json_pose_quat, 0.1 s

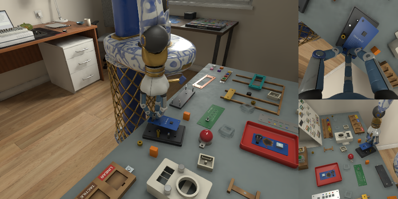R 321 -224 85, 0 0 -100, 54 -84 0, 16, tips 0 -25 147, 11 7 149, -10 6 148. Base. Camera 709 -555 480, -65 52 -56, 63 78 -2
{"arm": {"position": [0.321, -0.224, 0.085], "rotation": [0.002, -0.960, -0.279, 0.000], "gripper": 0.016, "thumb": [0.000, -0.025, 0.147], "index": [0.011, 0.007, 0.149], "middle": [-0.010, 0.006, 0.148]}, "base": [0.000, 0.000, 0.000]}

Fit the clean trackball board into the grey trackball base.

{"arm": {"position": [0.318, -0.224, 0.076], "rotation": [0.003, -0.960, -0.279, 0.003], "gripper": 0.001, "index": [-0.001, 0.005, 0.144], "middle": [0.002, 0.005, 0.143]}}
